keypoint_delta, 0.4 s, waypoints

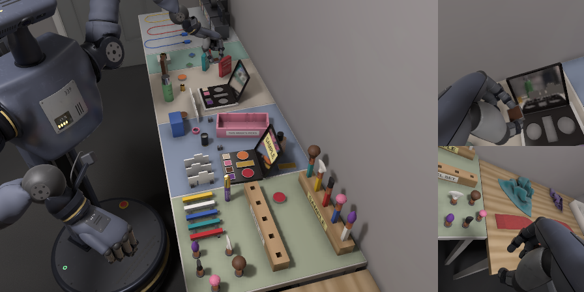R -237 695 395, 0 100 0, 93 0 -36, 16, tips 15 25 124, 15 69 126, 7 44 74, -10 40 66, -22 40 59. L -40 754 1259, 14 96 -22, -90 3 -44, 10, tips 15 -29 124, 15 -63 125, 7 -45 63, -10 -42 56, -22 -42 51. Base. Camera 1735, -3 70 71, 100 4 0

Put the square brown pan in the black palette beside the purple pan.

R500500500504500498496500501t500500500i500499500m500500500r500500500l500500500 L474571445498499503483500489t501490498i501510497m500500500r500500501l501500501 B500500500
